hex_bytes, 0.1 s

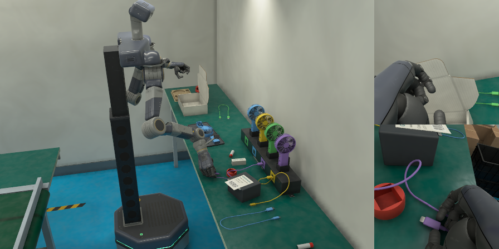R 112 1055 1578, 40 92 -1, -3 0 -100, 7, tips 18 31 106, 18 63 107, 6 43 74, -10 40 66, -22 39 60. L -39 746 2350, 47 88 -7, -78 37 -51, 17, tips 17 -25 106, 17 -70 108, 6 -44 74, -10 -40 66, -22 -39 59. Base. Camera 1051, -2 43 90, 100 4 0

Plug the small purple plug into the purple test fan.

800800800800800800EE6800800800800800800800800800800800800800800800800800800800800800D1D800800800800800800800800800800800800800800800800800800
